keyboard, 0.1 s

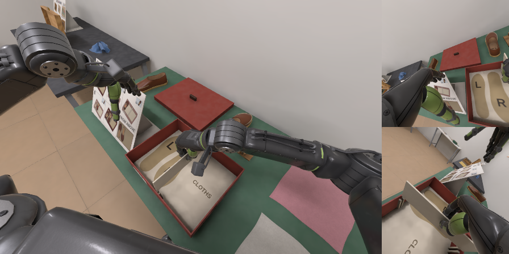R -16 475 269, -6 100 3, -82 -7 57, 0, tips 16 38 124, 21 53 125, 4 51 125, -13 48 122, -27 49 109. L -192 308 354, 0 100 -1, -27 -1 -96, 96, tips 15 12 123, 21 -106 124, 4 -106 125, -13 -107 122, -28 -104 102. Base. Head 15 49. Camera 618, 0 76 65, 100 0 0

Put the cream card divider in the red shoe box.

R> f4
